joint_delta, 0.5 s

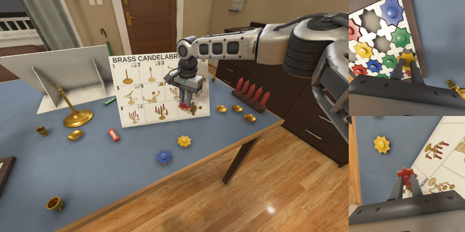R joints 103 21 -115 66 110 -78 87, 556 -141 116, 0 0 -100, 72 69 0, 20. L joints 81 78 -87 62 -89 84 60, 403 603 72, 0 -1 -100, 97 -26 0, 20. Torso joints 368. Base. Camera 122 -15 448, 73 -13 -67, -18 -98 0

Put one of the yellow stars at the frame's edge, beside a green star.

R500500500500500500500480 L491497497497503489500480 B500500500
